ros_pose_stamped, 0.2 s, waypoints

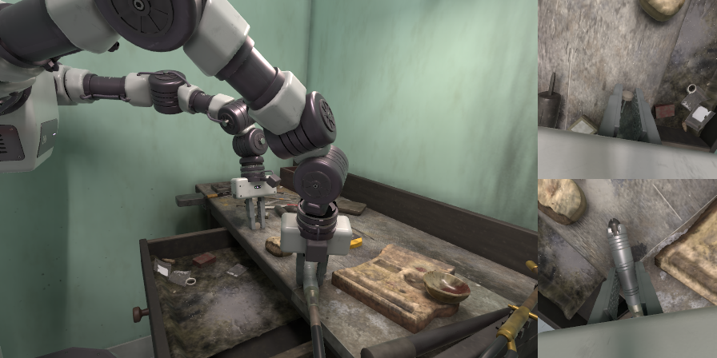R 559 -417 763, 13 22 -97, 86 -51 0, 25. L 570 -166 760, 0 -24 -97, -100 0 0, 17. Camera 272 -798 1076, 45 86 -25, 89 -45 3
right_pose: {position: {x: 0.5591, y: -0.4171, z: 0.7631}, orientation: {x: -0.861, y: -0.492, z: -0.115, w: 0.065}}
right_gripper: {position: 0.0249}
left_pose: {position: {x: 0.5698, y: -0.1662, z: 0.7595}, orientation: {x: 0.702, y: -0.702, z: 0.086, w: 0.083}}
left_gripper: {position: 0.0166}

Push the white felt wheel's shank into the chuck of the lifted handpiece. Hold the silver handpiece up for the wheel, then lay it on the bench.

right_pose: {position: {x: 0.5592, y: -0.4173, z: 0.7631}, orientation: {x: -0.861, y: -0.491, z: -0.112, w: 0.066}}
right_gripper: {position: 0.0000}
left_pose: {position: {x: 0.5693, y: -0.1664, z: 0.7595}, orientation: {x: 0.702, y: -0.701, z: 0.088, w: 0.083}}
left_gripper: {position: 0.0005}
